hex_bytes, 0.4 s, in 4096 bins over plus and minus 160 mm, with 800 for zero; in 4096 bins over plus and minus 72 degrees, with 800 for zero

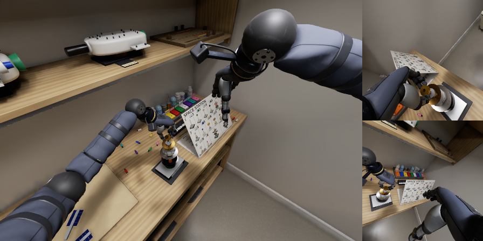R 114 249 362, 0 100 0, -3 0 100, 96, tips 15 -12 123, 21 106 124, 4 106 125, -13 107 122, -28 104 102. L -64 517 485, 3 100 -1, -85 2 -52, 22, tips 16 -28 125, 24 -66 125, 6 -64 125, -10 -43 56, -22 -42 51. Base. Head -2 41. Camera 776, 0 65 76, 100 0 0

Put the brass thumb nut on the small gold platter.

8008008008008008000008008008008008008008008008008008008008008008008007FF834800800800EDE8008008008057F37FF800800800800800800800800800800800800800800
